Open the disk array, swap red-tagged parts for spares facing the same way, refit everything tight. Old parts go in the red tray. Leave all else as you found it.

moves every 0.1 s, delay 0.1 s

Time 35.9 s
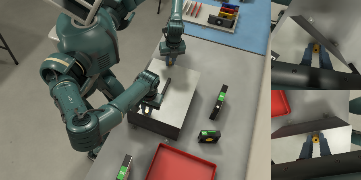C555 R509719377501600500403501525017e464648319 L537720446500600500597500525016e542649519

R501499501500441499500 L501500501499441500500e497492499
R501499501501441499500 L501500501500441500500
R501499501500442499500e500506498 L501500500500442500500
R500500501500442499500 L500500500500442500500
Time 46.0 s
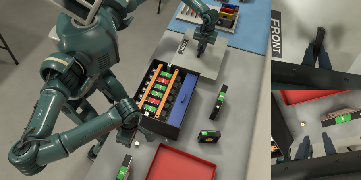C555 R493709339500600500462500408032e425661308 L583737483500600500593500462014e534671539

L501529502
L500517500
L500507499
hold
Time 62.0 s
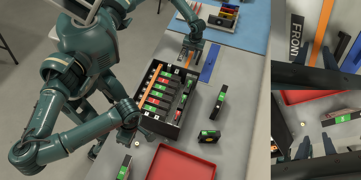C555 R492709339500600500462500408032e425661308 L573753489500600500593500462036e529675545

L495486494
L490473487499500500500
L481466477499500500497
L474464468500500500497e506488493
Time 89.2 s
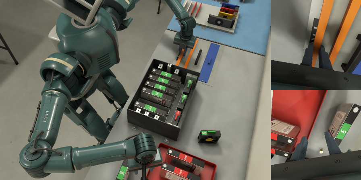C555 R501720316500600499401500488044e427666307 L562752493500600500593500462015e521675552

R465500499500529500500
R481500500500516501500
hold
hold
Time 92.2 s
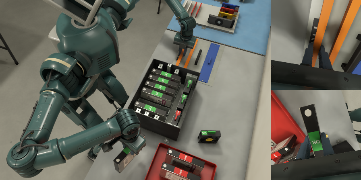C555 R493712336500600500426500568026e422666308 L562752493500600500593500462015e521675552

R519464545500526499500
R520467547500528499500
R521474549500530500500
R523480552500531500500e547468519
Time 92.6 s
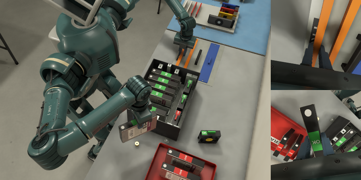C555 R501698356500600499459500591026e440655310 L562752493500600500593500462015e521675552

R524488554500531499500e547470524
R523494554500532499500e546474528
R523502554500533500500e545478532
R522508551500531500500e542482535
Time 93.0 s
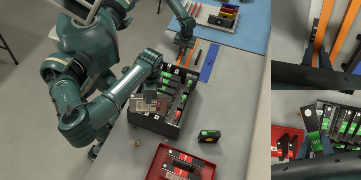C555 R511694380500600499506501600026e461642320 L562752493500600500593500462015e521675552

R518513541500525499500e533490529
R513515528500517499500e523496520
R507509513501509499500e511499510
R502502503
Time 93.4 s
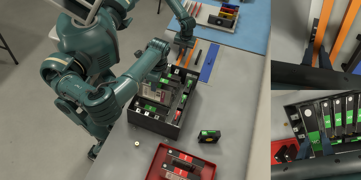C555 R518700396500600499538501593026e476637333 L562752493500600500593500462015e521675552

hold
R500498500
R500500500
R500510500
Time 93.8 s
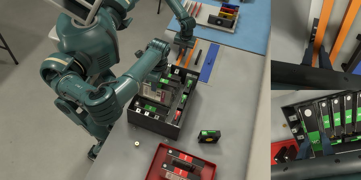C555 R518700396501600500539500592026e477637334 L562752493500600500593500462015e521675552

R500522500500500501500
R500531500
R499534500
R499533500
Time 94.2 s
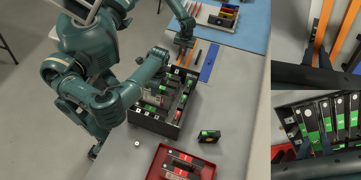C555 R518712396500600500539500592026e479641334 L562752493500600500593500462015e521675552

R499531501
R499529501
R500527500
R500520500e506508503
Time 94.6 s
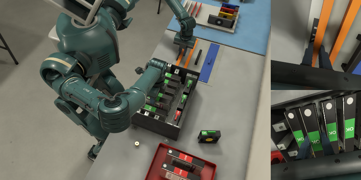C555 R518726396500600500539500592026e483648334 L562752493500600500593500462015e521675552

R499513500e504504503
R499506500
hold
hold
R500502500500500500510
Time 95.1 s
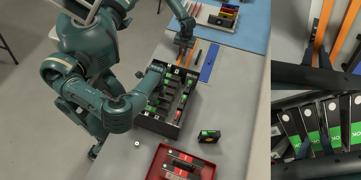C555 R518732396500600500539500592026e485651334 L562752493500600500593500462015e521675552

R500502500500500500506
hold
hold
R500490499500499500500
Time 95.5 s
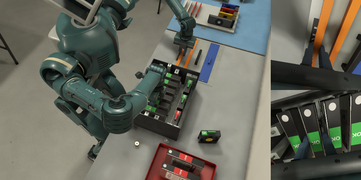C555 R518732396500600500539500592032e485651334 L562752493500600500593500462015e521675552

R501474499500498500500
R506466496500489500486
R514468489500475500500
R521478483500462500500
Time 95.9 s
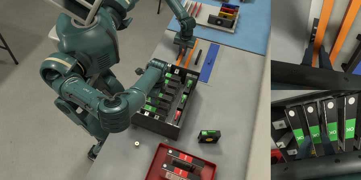C555 R519723395500600500532500595023e483647333 L562752493500600500593500462015e521675552

R526492480500452500500
R528501479500447500500e502513496
R529503477500445500500e503512498
R528503477500445499500e503513498
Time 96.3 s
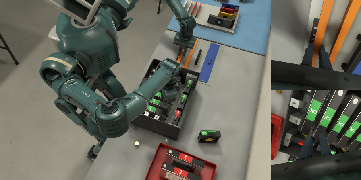C555 R529717387500600500466500594018e482651331 L562752493500600500593500462015e521675552

R528503478500447499500e504513499
R522503483500457500500e505510501
R512501491500476500500
hold
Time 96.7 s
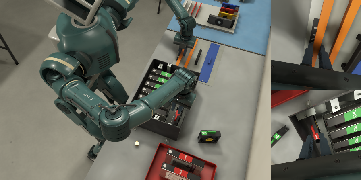C555 R541719378500600500411500545018e484656331 L562752493500600500593500462015e521675552

R500500500
hold
R500504500
R499512500
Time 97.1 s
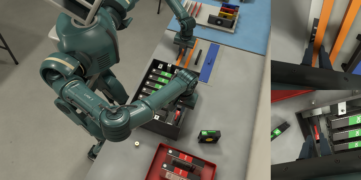C555 R542719377500600500408500539018e484656331 L562752493500600500593500462015e521675552

R498520499
R499524499
R500522500
R500516501
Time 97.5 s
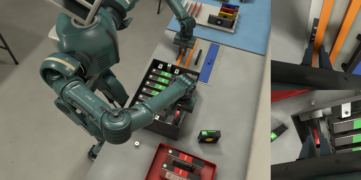C555 R541726377500600500408500539018e484660330 L562752493500600500593500462015e521675552

R500510500
R500505500
hold
hold
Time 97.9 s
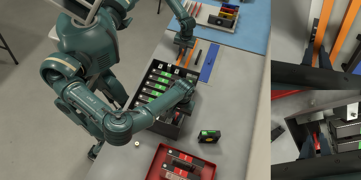C555 R541731377500600500408500539018e485663330 L562752493500600500593500462015e521675552

R500499500500500499482
hold
hold
hold
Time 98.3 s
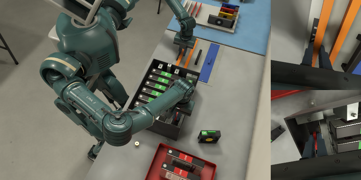C555 R541731377501600500408501539006e485662330 L562752493500600500593500462015e521675552

hold
hold
R500500500
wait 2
R500489500
R500476500
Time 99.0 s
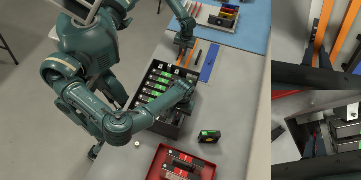C555 R541731377501600500408501539005e485662330 L562752493500600500593500462015e521675552

R501461500
R500451500
R500444499e494473504
R500443497e494472505
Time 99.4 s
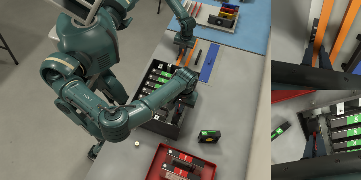C555 R541713377501600500408501539005e483656330 L562752493500600500593500462015e521675552

R498453490
R496466479
R493485464
R490499452
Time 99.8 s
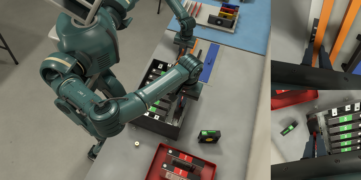C555 R540694370501600500408501539005e479647330 L562752493500600500593500462015e521675552

R488507445500500501500
R488509442
R488508442e472508482
R488506442
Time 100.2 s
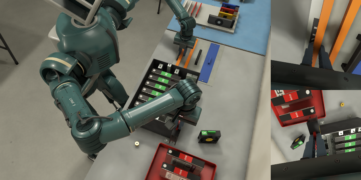C555 R535697346500600501408500539005e467651320 L562752493500600500593500462015e521675552

R488504442
R488504441
R488504442
R488505444499500500500
